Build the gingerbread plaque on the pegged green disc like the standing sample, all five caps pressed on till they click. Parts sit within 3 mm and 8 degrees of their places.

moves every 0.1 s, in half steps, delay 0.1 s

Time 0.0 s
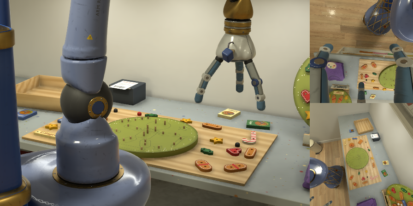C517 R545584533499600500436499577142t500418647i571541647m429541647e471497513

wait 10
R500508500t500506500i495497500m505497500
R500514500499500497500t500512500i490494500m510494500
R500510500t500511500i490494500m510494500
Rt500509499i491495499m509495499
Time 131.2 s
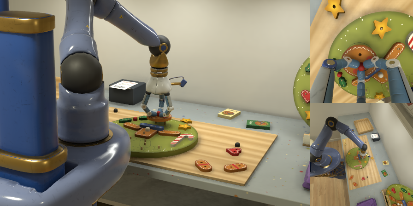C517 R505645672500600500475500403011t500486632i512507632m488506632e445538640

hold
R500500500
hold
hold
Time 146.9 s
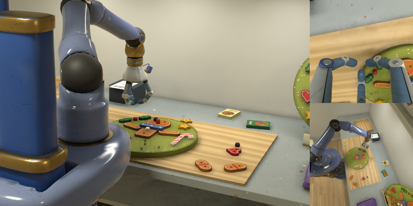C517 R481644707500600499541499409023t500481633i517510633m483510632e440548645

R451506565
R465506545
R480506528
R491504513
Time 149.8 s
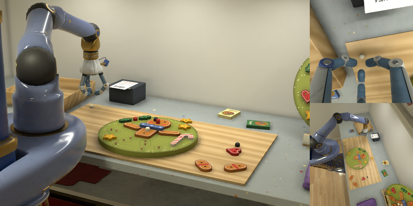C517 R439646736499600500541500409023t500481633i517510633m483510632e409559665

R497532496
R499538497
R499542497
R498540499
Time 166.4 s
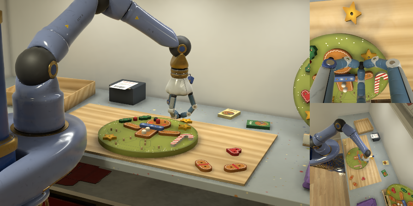C517 R518645671500600501553501415012t500486632i512507632m488506632e450540652

R462510524500494500500
R479510512499496502500
hold
hold
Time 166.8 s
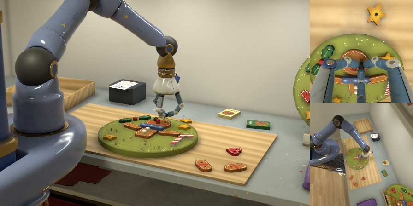C517 R511647676499600500556501417012t500486632i512507632m488506632e447540653

hold
R500500500
Rt500502499i498498499
hold
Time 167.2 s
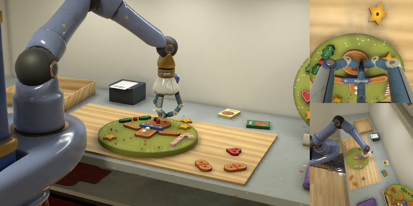C517 R511647676499600500556501417012t500486632i512507632m488506632e447540653

hold
R500502500
R498506499
R498508499
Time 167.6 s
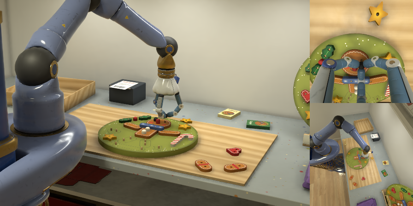C517 R511647676499600500556501417012t500486632i513506632m488507632e447540654

R498510499
R500510500
R500508500
R500506500
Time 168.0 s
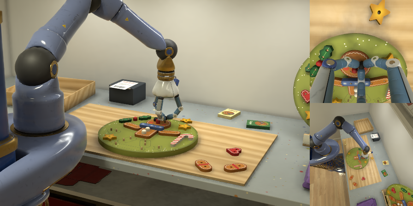C517 R511649675499600500556501417012t500486632i513506632m488507632e447541654

R500506500
R500508500
R500508500
R500506500
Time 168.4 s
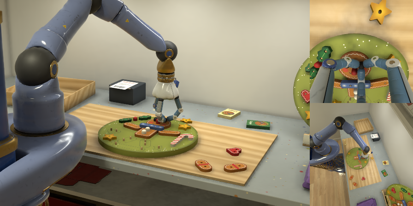C517 R511651675499600500556501417011t500487632i512506632m488506632e448542654

Rm502499499
Rm502499500
hold
hold
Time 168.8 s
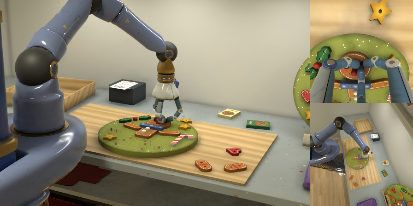C517 R511651675499600500556501417011t500487632i512506632m488507632e448542654

Rt500504498i493497496m506497496
Rt500508495i488494491m512493492
R500504500t500511492i483491486m515491487
R500508500m516491487
R500512500
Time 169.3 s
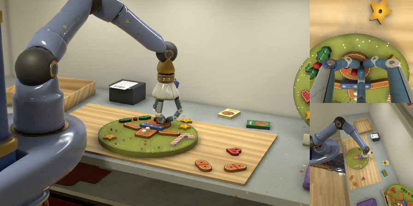C517 R511651676499600500556501417010t500488631i512506632m489506632e448542654

R500516500
hold
Rm516491488
R498508499
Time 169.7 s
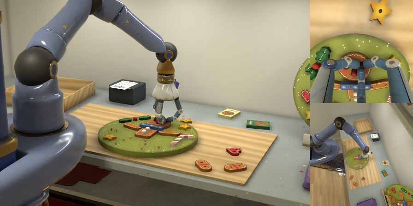C517 R511652675499600500556501417010t500488631i512506632m489507631e448543654

R498500499
hold
hold
Rt500508494i487493490m513493490
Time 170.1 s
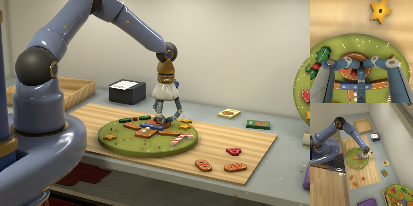C517 R511652675499600500556501417010t500488631i512506632m489506632e448542654

Rt500503498i495497497m505497497
Rt500499500i501500500m499500500
Rt500498500i501501500m499501500
Rt500498500i502501500m498501500
Rt500497500i502501500m498501500
Ri502501500m498501500
hold
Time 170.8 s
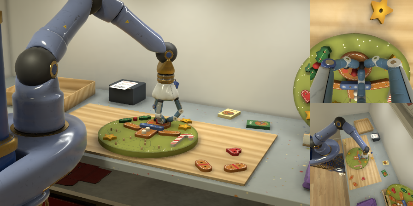C517 R510652675499600500556501417015t500485631i514507632m487507632e448542654

R502498501
R502490501m499501500
R500480500t500499501
R503470504500498500500i500501500
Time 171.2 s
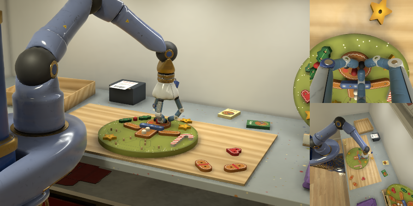C517 R511650676499600500556501417018t500484631i515508632m486508632e448542654

R506464505500494500500t500499501i500501501m499500501
R505476504
hold
R500498500
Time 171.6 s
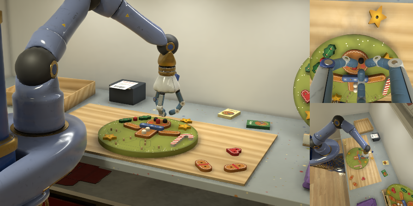C517 R511645676499600500558501419019t500483632i516509633m485509633e447539653

hold
R504498502500498500500t500497501i502501500m498502500
R517498520500484500500t500491501i507504500m493504500
R537496538500466500500t500490500i509505500m491505500
R557498557500448500500i507504500m493504500
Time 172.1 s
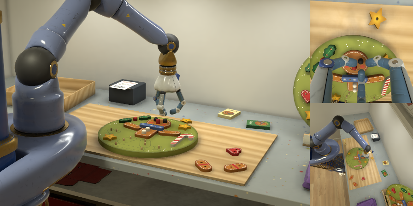C517 R514644679499600500565501424029t500477633i519511633m481511633e450542653

R569498569501436498500
R568502571503436499500
R561508563503444499500
R545520544503460499500
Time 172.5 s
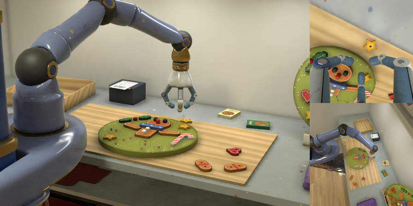C517 R526644691499600499589501453040t500472632i524514633m476514633e461552653

R527532527503474499500
R513530515
R505522504503496499500
R502512501
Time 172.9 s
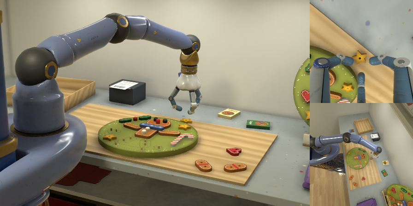C517 R532650698499600500596501473041t500472632i525514633m475514633e470565651

R500504500500500500500
hold
hold
hold
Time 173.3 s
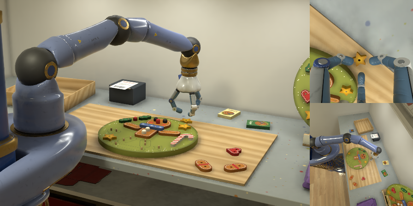C517 R533651698499600500596501473041t500472632i525514633m475514633e470566651

R500510500500498500500
R499522502500496500500
R499530502500496500500
R498532499
R498528499
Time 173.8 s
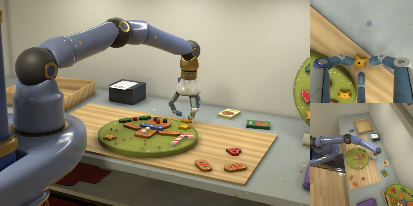C517 R532655698499600500597501475041t500472632i525514633m475514633e471569652

R500518500
R500508500
hold
hold
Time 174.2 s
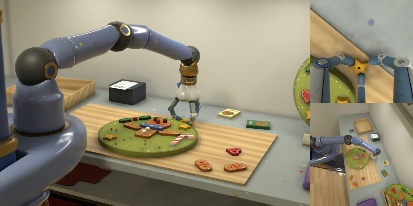C517 R532659698499600500597501475041t500472632i525514633m475514633e471571652

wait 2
Rt500506500i495497500m505497500
hold
Ri495497500
Rt500498500i499500499m501500499
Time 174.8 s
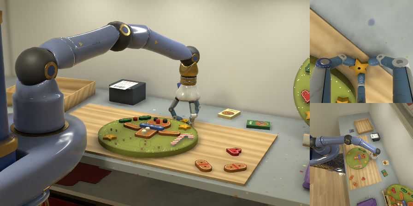C517 R532659698499600500597501475033t500476633i522512633m478512633e471571652

Rt500499499i498499498m502499498
hold
R500500500m502499499
R500502500
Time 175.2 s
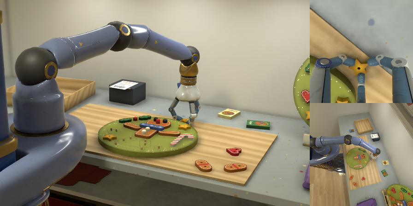C517 R532659698499600500597501475032t500476632i521512632m479512632e471571652

R500504500
R500504500
R500498500
R500486500
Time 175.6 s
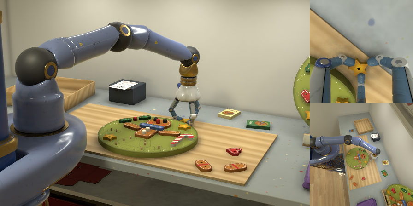C517 R532660698499600500597501475032t500476632i521511632m479512632e471571652

R500468500
R499450497e489472504
R497446488500498500500
R491450473500496500500
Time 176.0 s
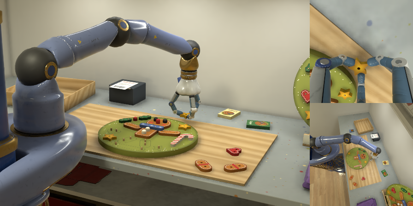C517 R532652697499600500597501476032t500476632i521511632m479512632e470567652

R483462452500494500500
R475478428500492500500
R467492408497488501500
R463498397497488501500
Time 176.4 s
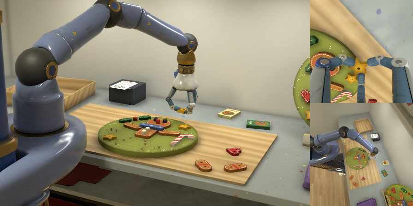C517 R528646686500600501598501481032t500476632i521511632m479512632e464552651

R461500394497488501500
R461498392497488501500
R461498392497486501500e485442466
R461500392497486501500e489448463
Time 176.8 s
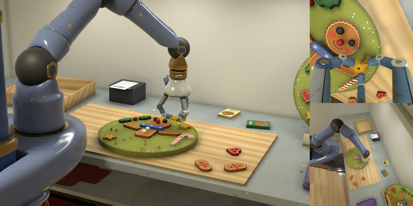C517 R520646664500600501599500490032t500476632i521511632m479512632e458536645

R461500392497488501500e495450460
R461500392499488502500e500454455
R462500395499488502500e503458453
R465500398497488501500
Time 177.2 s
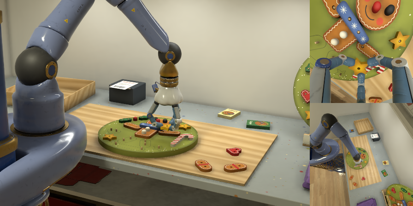C517 R511646641499600501600501499032t500476632i521511632m479512632e457524636

R470504412497490501500
R476514430497492501500
R484520455
R494522477499498502500
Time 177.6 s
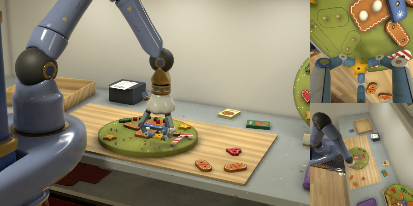C517 R505647625499600501600501506032t500476632i521511632m479512632e459518627

R497516492
hold
hold
Ri499500500
hold
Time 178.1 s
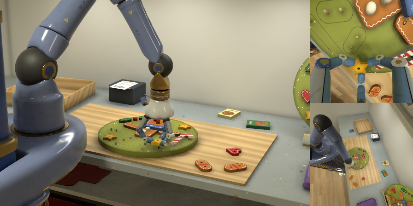C517 R505650623499600500600501507032t500476632i521511632m479512632e461519626

hold
R500502500
R502504501
R504506502501498498500
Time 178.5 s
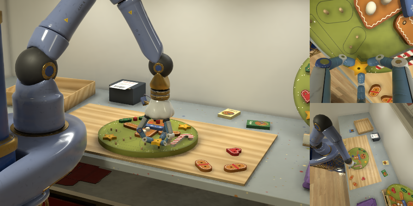C517 R505650623499600500600501507032t500476632i521512632m479512632e462519626

R502506501
R500506500
R500508500
R500508500
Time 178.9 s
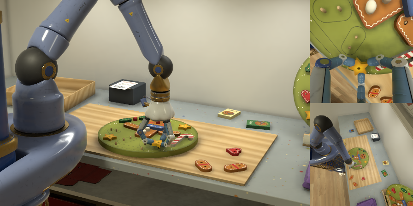C517 R505652623499600501600500507032t500476632i521512632m479512632e462520626

R500508500
R500508500i498499499
R500510500
hold
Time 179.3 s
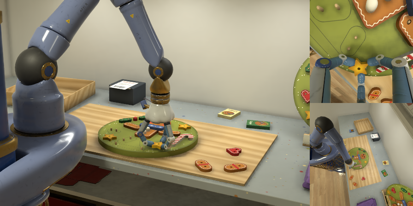C517 R505653623499600501600501507032t500476632i521512632m479512632e464521626

R500502500
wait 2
Ri499500500m501500500
Ri499500500m501500500
Rt500499500i501501500m499500500
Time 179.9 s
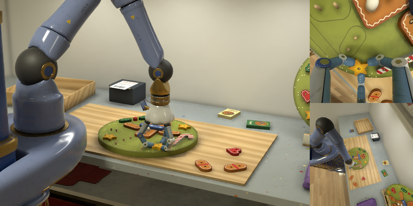C517 R505654623499600501600500507032t500476632i521512632m479512632e464521626

Rt500498500i502501500m498501500
Rt500497500i502501500m498501500
Ri502501500m498501500
hold
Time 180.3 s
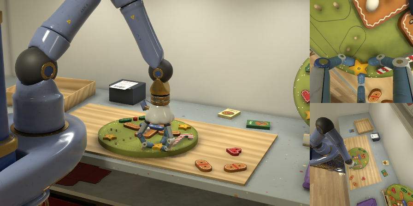C517 R505654623499600501600500507037t500473632i523513632m477513632e464521626

hold
R500496500
R500488500
R501474498
R504462497500502500500i501501500m499501500
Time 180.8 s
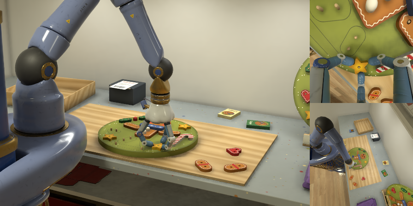C517 R505653623500600501600500507038t500473632i524513632m476513632e464521626

R504466495t500499501
R504482497
hold
hold
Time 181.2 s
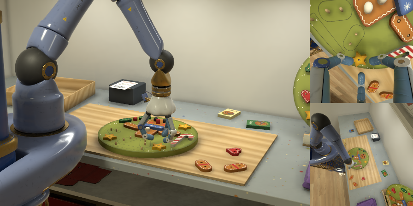C517 R506647622500600501600500506041t500472633i525514633m475514632e460517624

hold
R516492486500506500500t500496501i504502501m496502501
R538486467500510500500
R559490448499516502500m497502501
R571498437499520502500
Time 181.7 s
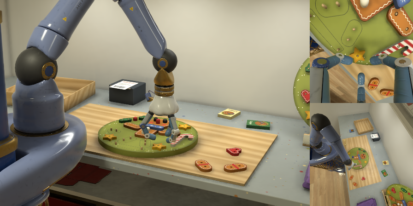C517 R510646619500600501600500503046t500469634i527515633m473515633e461518623

R581502430498522499500
R582500429499522497500
R578500431501522498500e551536483
R571502437500520500500e548538483
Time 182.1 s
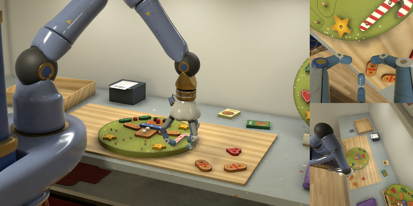C517 R526646605499600500599501487049t500468634i528516633m472516633e472524619

R554514453498516499500
R538522467499510497500
R521524484
R507520495501502498500
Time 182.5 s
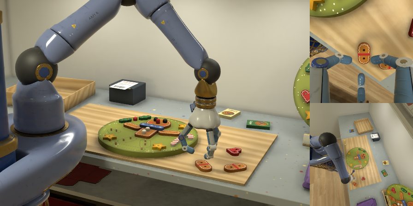C517 R538648595499600500597501476049t500468634i528516633m472516633e482531616

hold
hold
R500500500
hold
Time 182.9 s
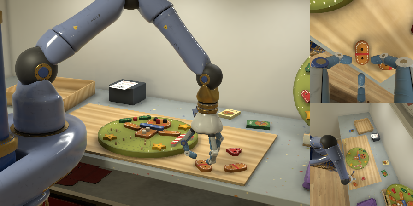C517 R539651594499600501597501475049t500468634i528516633m472516633e483533615

hold
hold
R502508501500498500500
R502520501500496500500
R502530501500496500500
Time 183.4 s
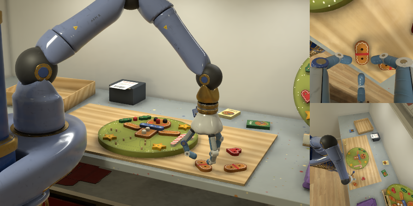C517 R539652594499600501597501475049t500468634i528516633m472516633e484533615

R502532501500496500500
R500526500
R500518500
R499510502
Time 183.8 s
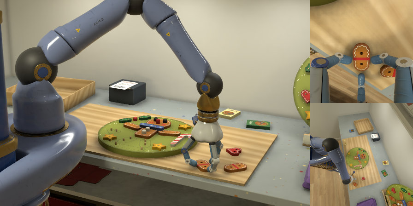C517 R539658594499600501598501478049t500468634i528516633m472516633e486537615

hold
hold
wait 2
Rt500505499i496498499m504498499
hold
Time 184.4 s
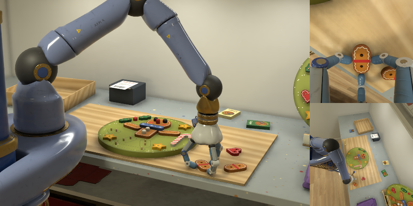C517 R539659595499600501598501478049t500468634i528516633m472516633e487538615

hold
Rt500498500i498499499
Ri498498499m501499499
hold
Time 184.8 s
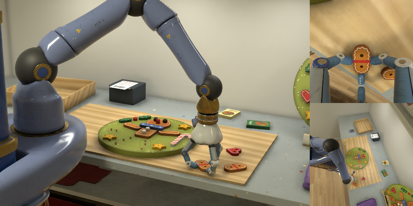C517 R539659595499600501598501478043t500470633i526515633m475514633e487538615

Rt500501499m502499499
R500502500
Rm501499500
Rt500501499
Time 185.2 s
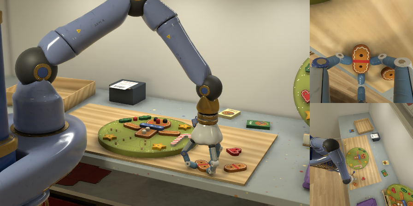C517 R539659595499600501598501478043t500469632i525514633m476514632e487538615

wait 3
R500502500
R500504500
R500506500
R498498499
R498484499
R500466500
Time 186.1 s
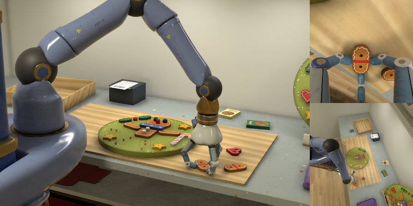C517 R539659594499600501598501478043t500469632i525514632m476514632e487538615

R500450500
R490448506500502500500
R477454515500506500500
R458466531500508500500
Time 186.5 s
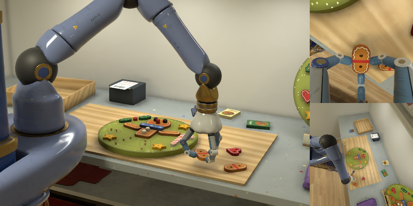C517 R538649595500600501597500477043t500469632i525514632m476514632e483532615

R440480546499512502500
R423492558499516502500
R413498564500518500500e439470539
R409498567502518501500
